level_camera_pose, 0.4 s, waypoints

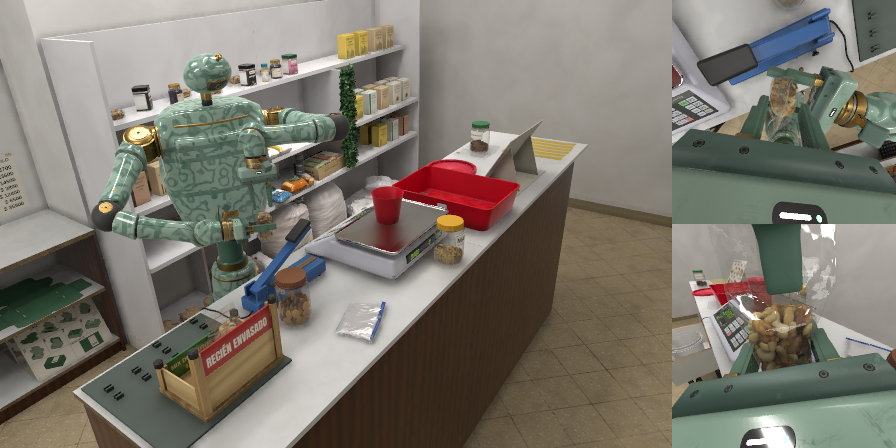R -248 730 1501, 96 4 28, 28 -24 -93, 54. L -267 657 1498, 3 99 -13, -96 -1 -29, 40. Base. Camera 942, -2 44 90, 100 5 0
R438682625596504528528476407054 L433664624503599487404499471040 B500500500

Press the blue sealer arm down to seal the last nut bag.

L433661624503599486404499471040
